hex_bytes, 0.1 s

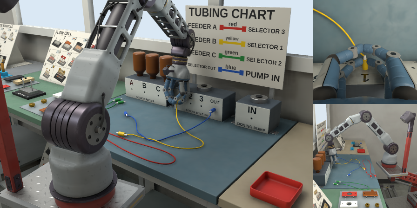R 59 458 1246, -14 98 -17, -76 0 65, 0, tips 18 -8 142, 18 2 140, -18 11 144, -18 -12 144. Base. Camera 512, -1 35 94, 100 3 0

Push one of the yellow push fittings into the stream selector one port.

8307FF80B800800800FFF800800800800800800800800800800800800800800800
